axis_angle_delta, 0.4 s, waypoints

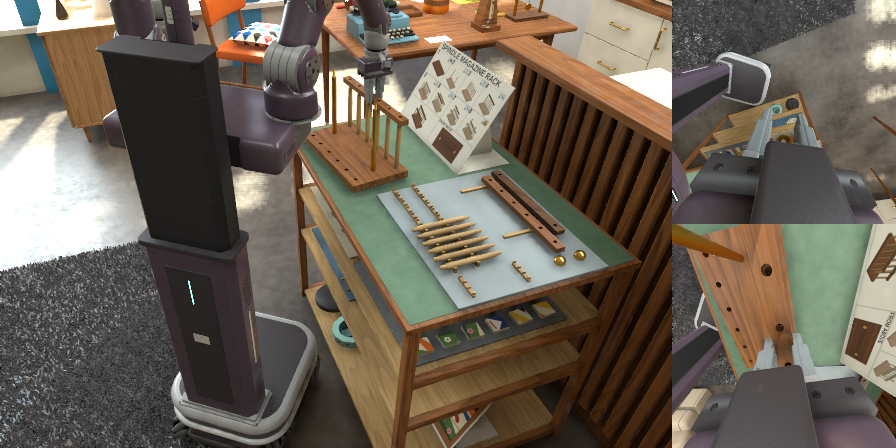R 507 -291 202, 0 1 -100, 70 -72 0, 25. L 311 272 300, 0 1 -100, 99 13 0, 34. Base. Camera -985 -625 908, 75 23 -62, 29 -96 -1

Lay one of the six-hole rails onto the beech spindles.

right position: -0.1 0.0 -1.8; rotation: -0.57 -0.65 -0.50 0.3; gripper: 0.0
left position: 0.0 0.0 0.0
base: 0.0 0.0 0.0
